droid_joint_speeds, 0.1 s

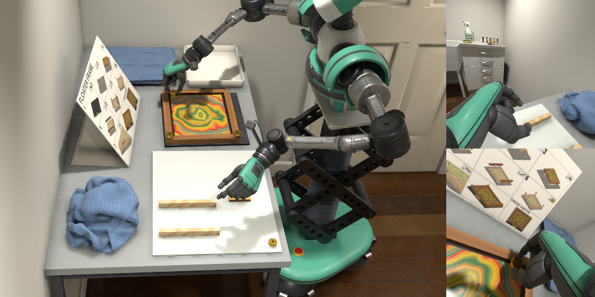R joints 81 46 -85 99 42 -71 73, 589 -178 80, 0 0 -100, 98 -22 0, 11, tips 15 28 124, 15 62 125, 6 45 63, -10 42 56, -22 41 51. L joints 46 96 -64 129 6 -68 159, 488 456 153, 75 -1 -66, -18 -97 -19, 23, tips 15 -21 124, 15 -74 126, 6 -43 74, -10 -40 66, -21 -39 60. Torso joints 235. Base. Camera 716 1655 1300, -14 -76 -63, -99 13 7

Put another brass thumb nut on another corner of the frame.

[-0.03, 0.12, 0.10, -0.30, 0.08, 0.10, -0.13, 1.00, 0.000, 0.000, 0.000, 0.000, 0.000, 0.000, 0.000, 0.000, 0.000, 0.000, 0.000, 0.000, 0.000, 0.000, 0.000, 0.00, 0.00, 0.00, 0.00, 0.01, 0.00, -0.01, 0.76, 0.000, 0.000, 0.000, 0.000, 0.000, 0.000, 0.000, 0.000, 0.000, 0.000, 0.000, 0.000, 0.000, 0.000, 0.000, -0.002, 0.000, 0.000, 0.00]
